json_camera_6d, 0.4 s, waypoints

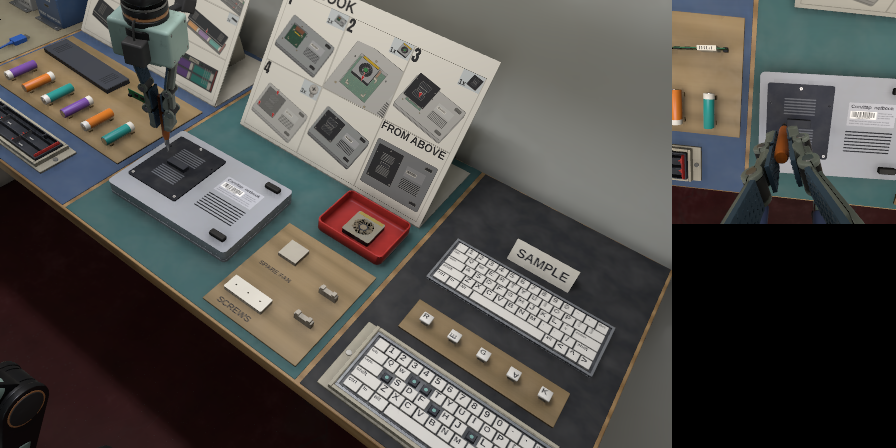R -286 -178 968, -10 64 76, 96 27 -11, 11. Base. Camera 739, 9 -68 -73
{"arm": {"position": [-0.286, -0.178, 0.968], "rotation": [0.275, -0.714, 0.643, 0.956, 0.273, -0.106], "gripper": 0.011}, "base": [0.000, 0.000, 0.000]}

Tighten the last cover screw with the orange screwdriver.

{"arm": {"position": [-0.262, -0.187, 0.980], "rotation": [-0.581, -0.660, 0.476, 0.803, -0.369, 0.469], "gripper": 0.006}, "base": [0.000, 0.000, 0.000]}
